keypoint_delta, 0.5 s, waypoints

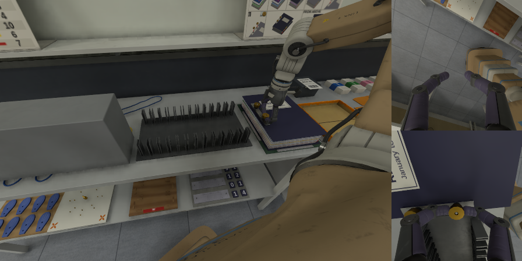R 293 410 467, 0 100 0, -1 0 -100, 21, tips 0 -20 129, 0 18 130. L -502 257 -92, 0 100 0, 80 0 60, 30, tips 0 24 146, 0 -23 147. Base. Head -37 46. Camera 480, 0 72 69, 100 0 0

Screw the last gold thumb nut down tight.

R499500501523500469477499529t500507497i500486494 L500500500504500502496500497i500500500 B500500500 E501500
